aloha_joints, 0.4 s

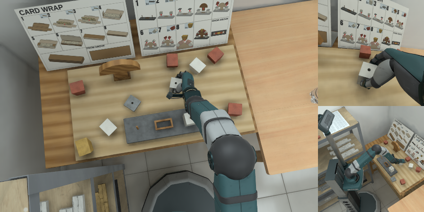R joints -28 59 96 -19 38, 610 333 59, 1 42 -91, 100 -2 0, 49, tips 15 11 125, 21 73 126, 4 77 126. Torso joints 738. Base. Camera 270 297 1087, 21 7 -98, 35 -94 1
[-0.493, 1.022, 1.680, -0.324, 0.660, 0.51, 0.015, 0.011, 0.125, 0.021, 0.073, 0.126, 0.004, 0.077, 0.126, 0.738, 0.000, 0.000, 0.000]

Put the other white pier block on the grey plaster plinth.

[-0.494, 1.023, 1.679, -0.323, 0.660, 0.31, 0.017, 0.035, 0.121, 0.020, 0.058, 0.122, 0.004, 0.068, 0.124, 0.738, 0.000, 0.000, 0.000]
